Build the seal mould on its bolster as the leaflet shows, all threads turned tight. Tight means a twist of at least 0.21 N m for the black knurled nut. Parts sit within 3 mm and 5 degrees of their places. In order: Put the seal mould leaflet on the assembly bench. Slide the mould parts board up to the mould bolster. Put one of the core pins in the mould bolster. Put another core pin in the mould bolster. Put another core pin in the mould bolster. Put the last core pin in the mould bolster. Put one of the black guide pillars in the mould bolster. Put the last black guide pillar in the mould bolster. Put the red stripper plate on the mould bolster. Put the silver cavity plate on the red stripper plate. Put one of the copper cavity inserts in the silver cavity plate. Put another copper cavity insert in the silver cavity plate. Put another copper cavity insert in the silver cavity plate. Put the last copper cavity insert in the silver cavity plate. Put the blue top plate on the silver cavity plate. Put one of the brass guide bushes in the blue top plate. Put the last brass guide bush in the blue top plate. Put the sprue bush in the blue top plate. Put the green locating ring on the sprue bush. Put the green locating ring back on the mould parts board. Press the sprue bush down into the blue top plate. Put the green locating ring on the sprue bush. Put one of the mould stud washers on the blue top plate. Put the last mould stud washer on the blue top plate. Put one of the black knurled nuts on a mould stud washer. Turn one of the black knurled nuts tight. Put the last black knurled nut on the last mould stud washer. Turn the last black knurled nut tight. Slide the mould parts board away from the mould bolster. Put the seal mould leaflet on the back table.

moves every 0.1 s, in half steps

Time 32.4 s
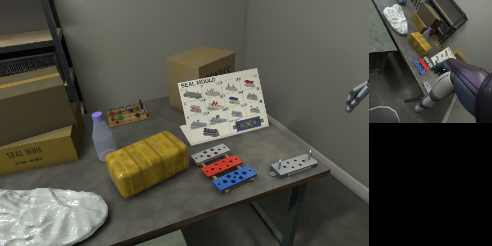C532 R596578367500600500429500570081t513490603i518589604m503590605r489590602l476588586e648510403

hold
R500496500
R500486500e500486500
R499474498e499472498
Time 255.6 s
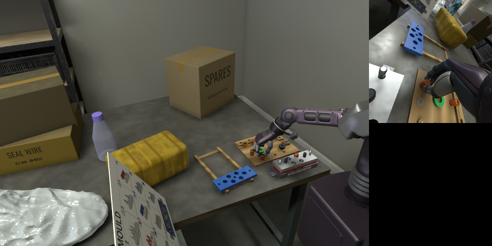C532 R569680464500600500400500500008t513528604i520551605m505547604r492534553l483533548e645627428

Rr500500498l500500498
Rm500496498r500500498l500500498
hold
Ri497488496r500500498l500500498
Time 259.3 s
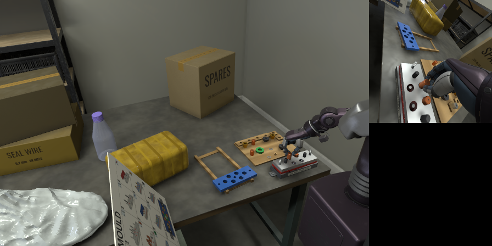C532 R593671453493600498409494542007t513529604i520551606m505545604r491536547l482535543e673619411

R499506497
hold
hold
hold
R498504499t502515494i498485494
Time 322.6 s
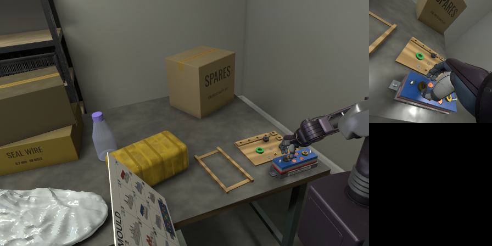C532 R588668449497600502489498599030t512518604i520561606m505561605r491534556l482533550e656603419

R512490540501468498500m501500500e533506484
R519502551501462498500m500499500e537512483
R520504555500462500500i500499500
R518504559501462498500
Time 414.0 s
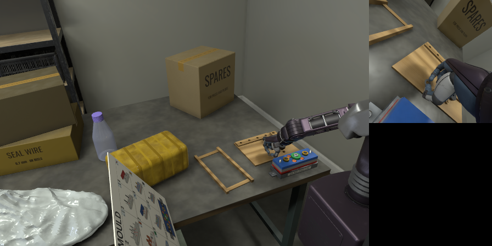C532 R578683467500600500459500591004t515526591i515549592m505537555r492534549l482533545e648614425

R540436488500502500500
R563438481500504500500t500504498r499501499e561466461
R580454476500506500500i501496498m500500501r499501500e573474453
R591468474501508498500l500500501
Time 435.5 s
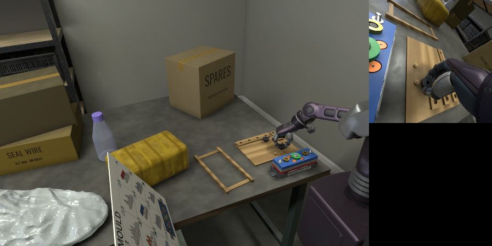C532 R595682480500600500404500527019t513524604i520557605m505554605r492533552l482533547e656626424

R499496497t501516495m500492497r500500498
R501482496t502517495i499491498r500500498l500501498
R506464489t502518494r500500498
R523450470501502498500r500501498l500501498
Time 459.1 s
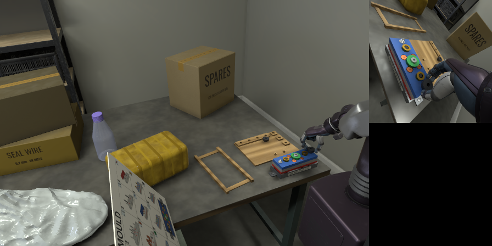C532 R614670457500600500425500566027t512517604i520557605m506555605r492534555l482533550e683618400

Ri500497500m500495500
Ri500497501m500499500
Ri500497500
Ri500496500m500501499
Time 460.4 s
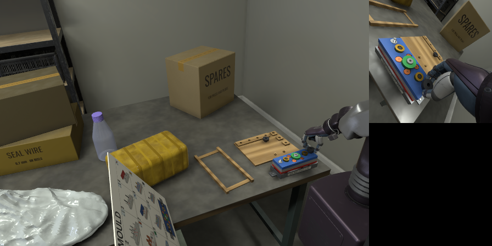C532 R614670457500600500439500579020t510520604i520552605m505552605r492534551l483533546e683617400

R496500499500536500500t505519495i499491497r500500498e494490506
R497500497500536500500i499492497m499491496r500500498l500500498
R497500497501536498500t507521494i498491497m499490496r499500498l500501498
R496500499500538500500t508524492i498490496m499488495r499501498
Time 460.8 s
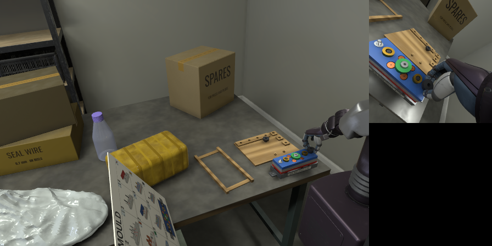C532 R614670457500600500461500592019t508520604i520551605m505552605r492534549l482533544e681616402

R496500499500538500500t509525492i498489496
R494500498500536500500m500488494r500501499l500501499
R494500498500536500500r500501499
R494500498500536500500
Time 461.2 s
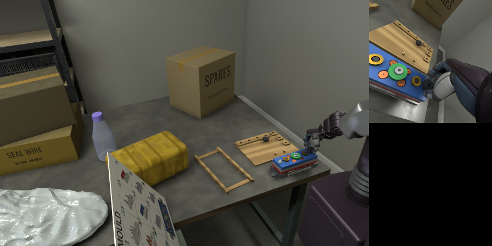C532 R614670457500600501487499599019t507520604i520551605m506552605r492535547l482535543e678615405

R492500497500536500500t512525491r500501499e476488521
R492500497500528500500e480486516
R494500498498514499500
Rt514525492m498486494r500501500
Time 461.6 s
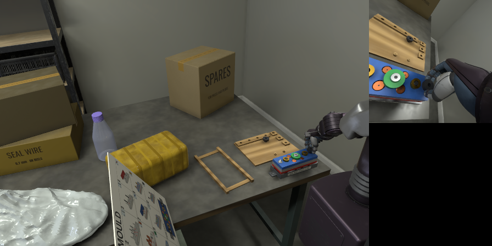C532 R614670457500600501505499600018t507521603i520550605m506553605r492536547l482535543e675613408

hold
Rt515525491
Rt512519494i498492497m500490495
Rt504507499i499497499m501497499
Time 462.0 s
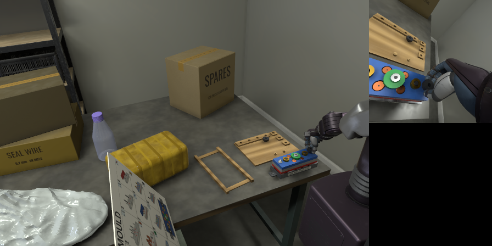C532 R614670457500600500506500600018t507521604i520551605m504552605r492536547l482535543e675612408

R492500497t499499500i500501500m501501500
Rt500497500i500503500m500503500
R494500498500500500500t501495500i500505500m500505500
Rt504493500i500511500m500509499r500498502l500500502
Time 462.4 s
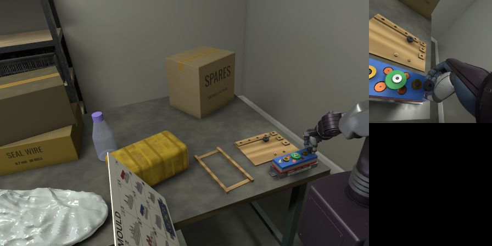C532 R613670457500600500506500600026t506517604i520554605m504556605r492536547l482535543e674612409

Rt505496501m501509500r500499503l500499502
Rt505500500m501505500r500498506l500498505
Rt503502500r500499504l500499503
Rt502502500m500499500
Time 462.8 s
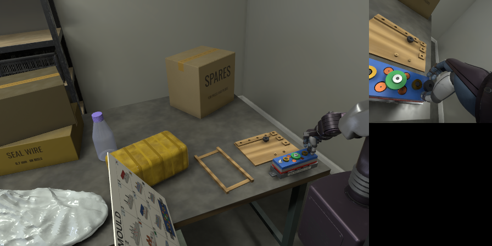C532 R613670457500600500506500600037t512514604i520563605m505564605r492534552l482533547e674612409

Rr500500502l500500501
hold
Rr500500502l500500501
Rr500500502l501500502
R501500498500486500500
R503498499500462500500
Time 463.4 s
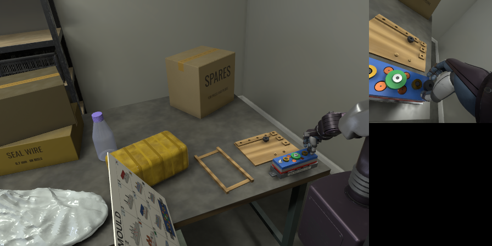C532 R613670457500600500502500600036t512515604i520563605m505563605r492534555l482533549e675613408

R503496499500444500500
R501496498500438500500
R499498497500438500500
R498500499500436500500
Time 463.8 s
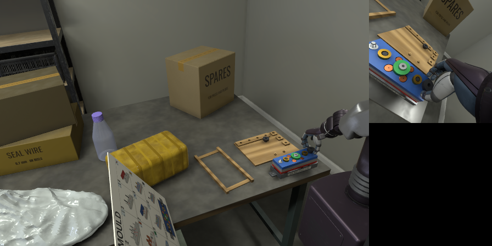C532 R614670457500600500461500592036t512515604i520563605m505563605r492534556l482533550e681616402

R500500500500438500500e514502484
R500500500500436500500
R498498499502450501500t500505500i500496500m500496500
R498498499502474501500
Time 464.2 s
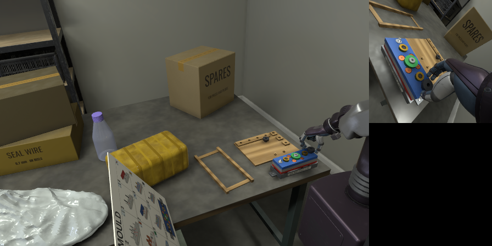C532 R614670457500600500427500568034t513516604i520562605m505562605r492534556l482533550e683617400

Rt500501500i500496500m500496500
Rt500499500i500496500m500496500
Ri500496500m500496500
Rt500499500i500496500m500496500
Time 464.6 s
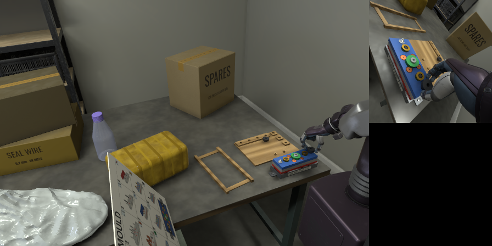C532 R614669457500600500425499566029t513516604i520557605m505557605r492534556l482533550e683617400

Ri500496500m500496500
R499500497i500496500m500496500
Ri500496500m500496500
Ri500496500m500495500
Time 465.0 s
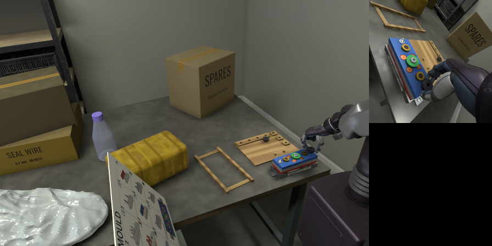C532 R614670457500600500425500566024t512515604i520552605m505552605r492534556l482533550e683617400

Rt500502500i499500500m501500500
Rt501510499i499498499m500497498r500500499
Rt501519496i498493497m500493496r500500497l500500498
Rt502526492i498488495m499488494
R498500499500508500500
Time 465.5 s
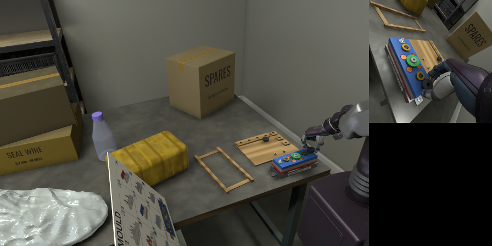C532 R614670457500600500425500566020t512519604i520552605m505551605r492534553l482533548e683617400

R496500499500522500500t503526491i498486495m499487494r500500498l501500498
R496498499500532500500r500500498
R498500499500536500500t505525492i498487496r500500498l500500498
R498500499500536500500
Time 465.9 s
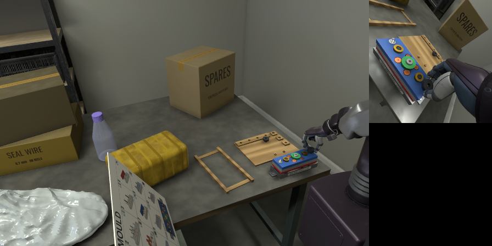C532 R614670457500600500442500581019t508519604i520550605m505551605r492534551l482533546e683616400

R498500499500536500500t509526491r500500498l500500498
R498500499500536500500
R498500499501538498500e487490513
R496500499501538498500t512526491r500501498l500501499
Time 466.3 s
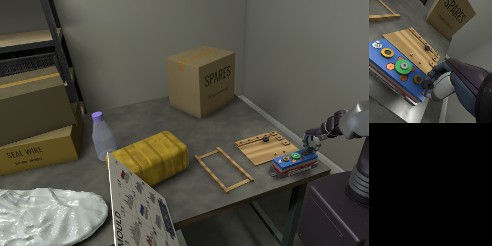C532 R613670457500600501464500593018t511520604i520548605m505552605r492534549l482533544e681615402

R498500499500538500500
R500500500500536500500i498491496m500485493
R500502500500536500500
R498502499500536500500t506525492r499501499l500501499
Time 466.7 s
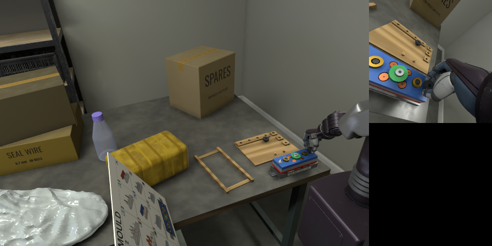C532 R613670457500600501489499599018t511520604i520547604m507553605r492535548l482534544e678614405

R499500497500538500500e477486520
R499500497498530499500
R499502497498516499500t510525492i498492497m497483492r500501499
R501502498
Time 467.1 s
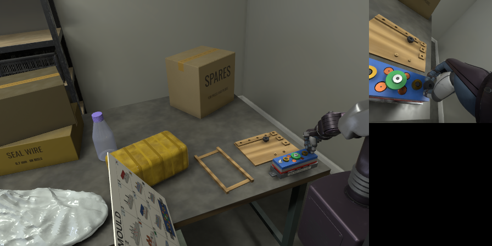C532 R613670457500600500505500600018t508520604i519547604m507554605r491536547l482535543e674612408

Rt512525491r500501500
hold
Rt509520494i499494497m498486494
Rt503507499i500498499m499495498
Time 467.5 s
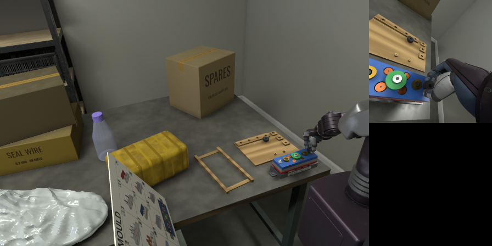C532 R613670457500600500505500600018t509520604i520547604m505554606r491536547l482535543e674612409

Rt499499500i500501500m501501500
Rt500497500i500503500m501503500
Rt500495500i500505500m501504500
Rt502492500i500514500m499509499r500498503l500499503
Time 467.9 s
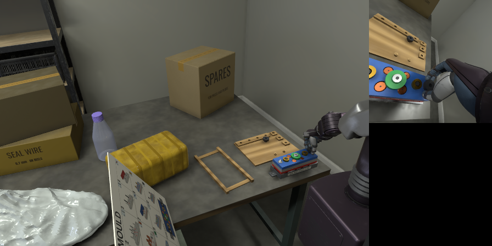C532 R613670457500600500506500600027t509516604i520552604m507558606r491536547l482535543e674612409

Rt503497500i500516500r500499503
Rt503500501i500511501m499504500r500499503l500498505
Ri500502500l500499503
Rt501502500i500498500r500498503l500500502
